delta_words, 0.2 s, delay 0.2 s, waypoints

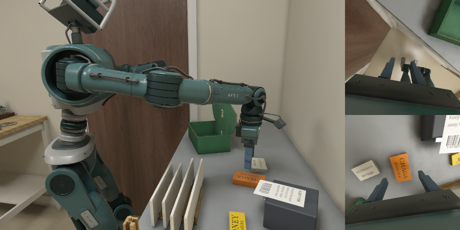R 238 344 685, 0 100 -1, -40 -1 -92, 82. L -53 272 1226, 10 99 2, 18 0 -98, 40. Base. Camera 434, -1 26 97, 100 4 0

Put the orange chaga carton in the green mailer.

R right 4 down 40 away 1 B500500500
